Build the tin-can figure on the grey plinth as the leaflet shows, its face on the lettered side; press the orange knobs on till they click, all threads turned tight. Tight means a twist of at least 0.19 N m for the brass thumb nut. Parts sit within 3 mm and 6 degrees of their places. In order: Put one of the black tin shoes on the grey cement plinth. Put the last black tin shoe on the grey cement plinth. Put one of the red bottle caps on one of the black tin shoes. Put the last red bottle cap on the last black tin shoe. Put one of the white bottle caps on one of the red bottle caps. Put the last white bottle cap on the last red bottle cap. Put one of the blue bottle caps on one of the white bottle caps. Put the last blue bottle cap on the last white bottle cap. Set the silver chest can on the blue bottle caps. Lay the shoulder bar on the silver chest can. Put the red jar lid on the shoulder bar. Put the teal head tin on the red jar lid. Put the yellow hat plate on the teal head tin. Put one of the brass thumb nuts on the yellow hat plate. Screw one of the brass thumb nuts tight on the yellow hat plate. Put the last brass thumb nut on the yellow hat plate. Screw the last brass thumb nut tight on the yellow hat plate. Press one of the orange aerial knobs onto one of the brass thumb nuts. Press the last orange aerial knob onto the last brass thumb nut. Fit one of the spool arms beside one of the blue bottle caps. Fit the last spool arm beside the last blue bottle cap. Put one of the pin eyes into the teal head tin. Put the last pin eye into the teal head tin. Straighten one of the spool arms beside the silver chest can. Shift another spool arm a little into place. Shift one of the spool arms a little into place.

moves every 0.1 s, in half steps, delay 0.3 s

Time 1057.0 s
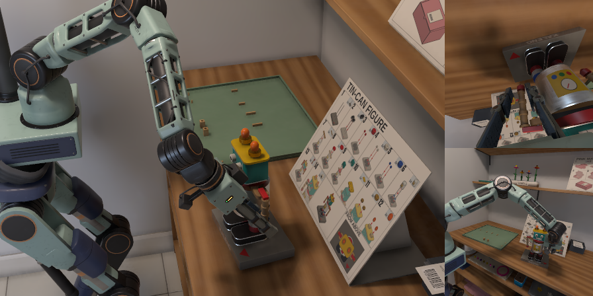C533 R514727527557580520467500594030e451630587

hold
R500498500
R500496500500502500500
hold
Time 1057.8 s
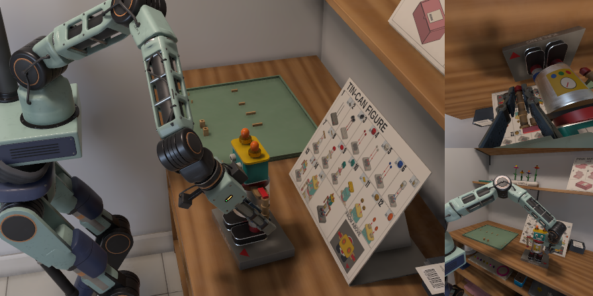C533 R513727527557580519468500595017e451630587

R499502503498500501500
R499504503
R501506502
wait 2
R498502501500500500510
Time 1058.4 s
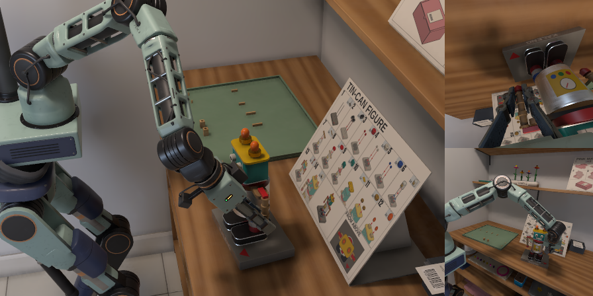C533 R513727527557580519468501595017e451629588

R498502501499500498505
R500502500
hold
hold
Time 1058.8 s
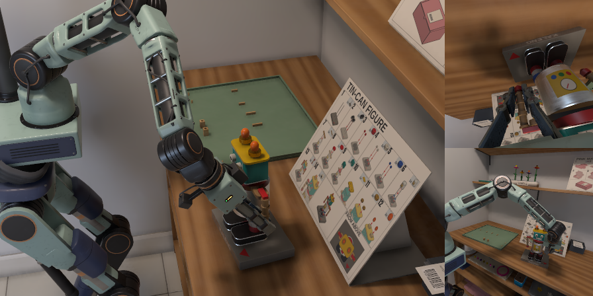C533 R513727527557580519468501595017e451630588

hold
hold
R499500503
hold
hold
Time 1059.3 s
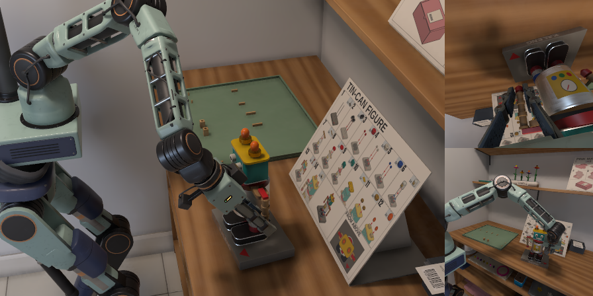C533 R513728527558580518468501595022e451629588

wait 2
R499500503501500502503
hold
R500500500500500500506
hold
